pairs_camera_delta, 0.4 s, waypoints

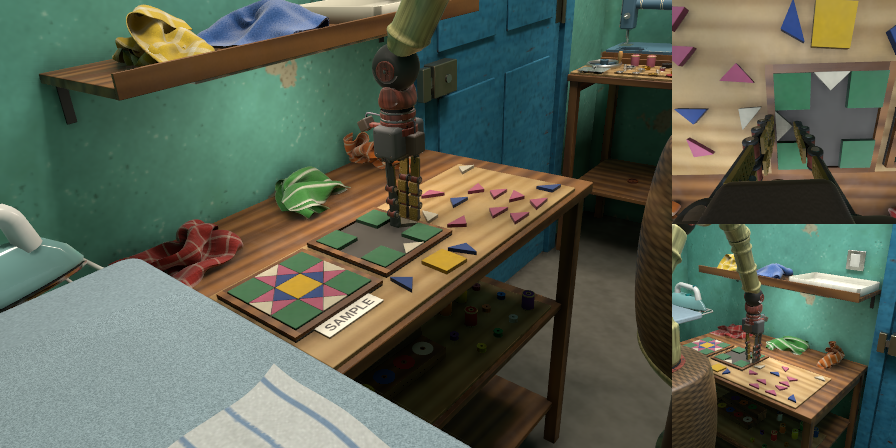R 128 -22 1122, 9 90 43, -68 37 -63, 31. Camera 1273, -9 -90 -43

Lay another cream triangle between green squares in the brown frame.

position x=-1 y=-7 z=-4 rotation rx=+0.0 ry=+0.0 rz=+0.1 grip=+4
